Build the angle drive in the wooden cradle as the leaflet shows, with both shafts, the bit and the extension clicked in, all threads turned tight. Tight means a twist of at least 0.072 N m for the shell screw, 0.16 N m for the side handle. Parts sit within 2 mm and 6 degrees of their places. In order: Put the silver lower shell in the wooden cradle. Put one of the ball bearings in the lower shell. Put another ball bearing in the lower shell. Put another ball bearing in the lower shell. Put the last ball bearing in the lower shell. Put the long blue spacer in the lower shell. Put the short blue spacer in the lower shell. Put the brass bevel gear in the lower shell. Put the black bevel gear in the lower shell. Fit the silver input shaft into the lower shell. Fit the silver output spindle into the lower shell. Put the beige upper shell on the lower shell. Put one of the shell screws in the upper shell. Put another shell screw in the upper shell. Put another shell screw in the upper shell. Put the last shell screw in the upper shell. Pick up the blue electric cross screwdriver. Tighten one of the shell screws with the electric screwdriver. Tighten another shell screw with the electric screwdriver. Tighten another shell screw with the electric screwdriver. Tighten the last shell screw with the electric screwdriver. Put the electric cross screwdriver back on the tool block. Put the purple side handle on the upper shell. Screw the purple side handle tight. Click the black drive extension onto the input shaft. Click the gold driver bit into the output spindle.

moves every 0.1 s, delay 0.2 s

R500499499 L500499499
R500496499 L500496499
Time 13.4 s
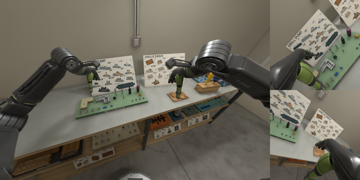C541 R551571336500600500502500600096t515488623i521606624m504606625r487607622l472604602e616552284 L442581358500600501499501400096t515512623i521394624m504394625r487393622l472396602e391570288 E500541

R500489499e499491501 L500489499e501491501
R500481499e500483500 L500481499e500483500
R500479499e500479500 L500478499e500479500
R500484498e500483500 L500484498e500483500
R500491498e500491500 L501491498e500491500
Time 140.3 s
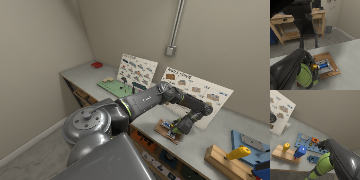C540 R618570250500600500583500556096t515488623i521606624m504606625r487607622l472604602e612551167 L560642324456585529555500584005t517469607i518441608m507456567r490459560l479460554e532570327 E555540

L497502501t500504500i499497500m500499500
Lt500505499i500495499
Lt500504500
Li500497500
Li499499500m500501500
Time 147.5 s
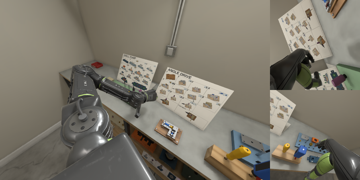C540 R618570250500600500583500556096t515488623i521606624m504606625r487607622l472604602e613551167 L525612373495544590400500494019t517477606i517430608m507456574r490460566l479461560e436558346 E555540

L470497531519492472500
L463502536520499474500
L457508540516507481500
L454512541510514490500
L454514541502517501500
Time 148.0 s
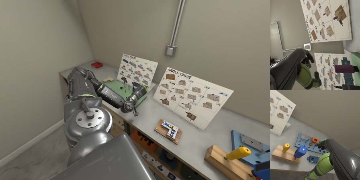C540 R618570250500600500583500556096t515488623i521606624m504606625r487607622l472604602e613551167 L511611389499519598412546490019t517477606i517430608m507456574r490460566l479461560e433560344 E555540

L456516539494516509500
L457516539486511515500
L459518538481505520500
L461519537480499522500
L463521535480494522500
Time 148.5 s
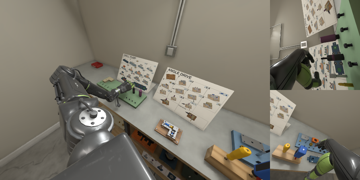C540 R618570250500600500583500556096t515488623i521606624m504606625r487607622l472604602e613551167 L486622413520533592406533508019t517477606i517430608m507456574r490460566l479461560e421554335 E555540

L469521530484491519500
L476520523489491515500
L486516514494494510500
L492512507498497506500
L497506502
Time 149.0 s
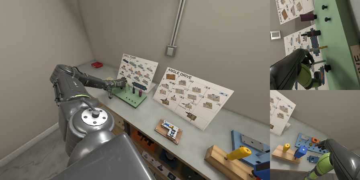C540 R618570250500600500583500556096t515488623i521606624m504606625r487607622l472604602e613551167 L471633427496557582400504492019t517477606i517430608m507456574r490460566l479461560e423553337 E555540

hold
hold
hold
hold
hold
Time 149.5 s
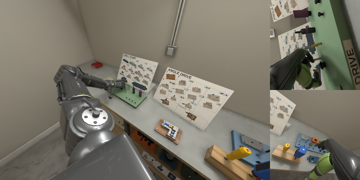C540 R618570250500600500583500556096t515488623i521606624m504606625r487607622l472604602e613551167 L470636429492557581400500490019t517477606i517430608m507456574r490460566l479461560e425555339 E555540

L501498498
hold
L501498498
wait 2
L497502497500499500500
L495507495500499501500
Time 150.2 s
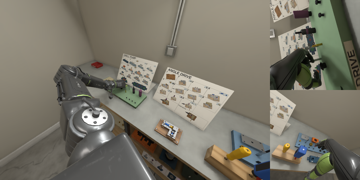C540 R618570250500600500583500556096t515488623i521606624m504606625r487607622l472604602e613551167 L470636429493557582400500491019t517477606i517430608m507456574r490460566l479461560e425555339 E555540

L496510495
L497511496
L499510497
L500508498
L500504499
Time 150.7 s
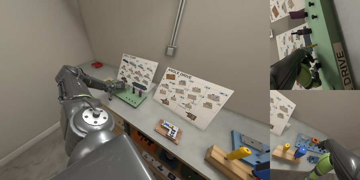C540 R618570250500600500583500556096t515488623i521606624m504606625r487607622l472604602e613551167 L468640427491557581401500490019t517477606i517430608m507456574r490460566l479461560e427556339 E555540

hold
L499499498
Lt501495500i501505500
hold
Li500505500
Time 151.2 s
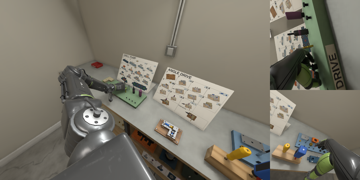C540 R618570250500600500583500556096t515488623i521606624m504606625r487607622l472604602e613551167 L468643427491558581401500490019t517477606i517430608m507456574r490460566l479461560e428557340 E555540

Lt500498500i500505500
Li500505500
Lt500498500i501505500
Lt500502500i501505500
Li501505500
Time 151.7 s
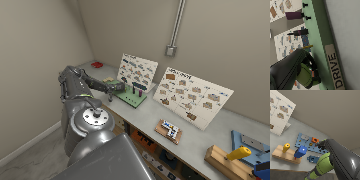C540 R618570250500600500583500556096t515488623i521606624m504606625r487607622l472604602e613551167 L468643427491558581401500490009t517471606i518438608m507456574r490460566l479461560e428557340 E555540

Li501505500
Li500505500
Li500505500
Lt500498500i500501499
Lt500495498i501502497m500500497r500500497l500500498
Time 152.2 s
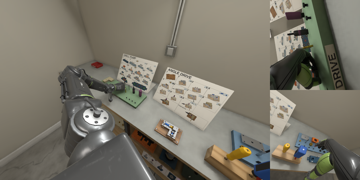C540 R618570250500600500583500556096t515488623i521606624m504606625r487607622l472604602e613551167 L468643427491558581401500490008t517474606i519445608m507456574r490460566l479461560e428557340 E555540

hold
Li501505497m500500497r500500497l500500497
Lt499499499i500505498m500500497r500500497
Lm500500497r500499498l501499498
L500497499l500499498
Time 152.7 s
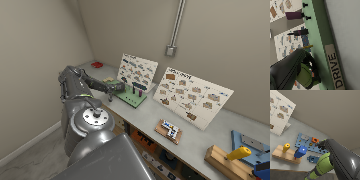C540 R618570250500600500583500556096t515488623i521606624m504606625r487607622l472604602e613551167 L468643427491558581401500490007t518471606i519443608m507456571r490460563l479461557e428557340 E555540

L500492497500499500500r500499499
L500487495501497501500
L501485492503495502500
L501487488503493503500
L501489486503492503500
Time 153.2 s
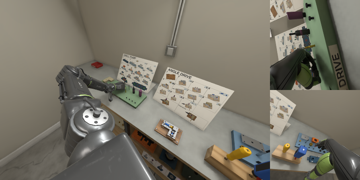C540 R618570250500600500583500556096t515488623i521606624m504606625r487607622l472604602e613551167 L468641426489557581401499488007t518472607i518444609m507456568r490459561l478460555e426555339 E555540

L501489486503491504500
L503488482504489505500
L508487473504487506500
L510486467503484507500
L514486461501484508500
